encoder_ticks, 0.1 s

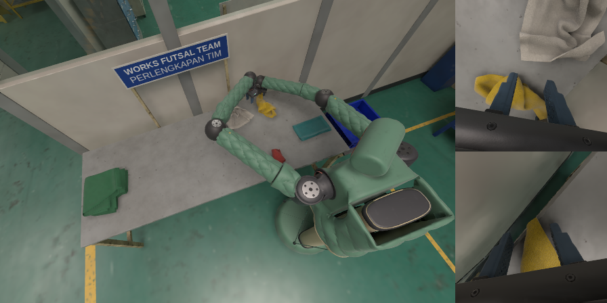R joints 79 1 -92 39 69 -76 -101, 1070 26 815, 22 -17 -96, -60 -80 0, 52. L joints 102 37 -107 87 99 -80 -22, 889 203 1001, 0 0 -100, 94 35 0, 38. Torso joints 665. Base. Camera -75 601 2160, 46 -7 -88, -33 -94 -9
2952,2063,1004,2492,2828,1181,897,52,3205,2471,831,3040,3176,1133,1801,38,665,0,0,2048

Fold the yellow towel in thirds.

2952,2061,1004,2487,2828,1181,895,12,3205,2471,831,3040,3176,1133,1801,38,665,0,0,2048
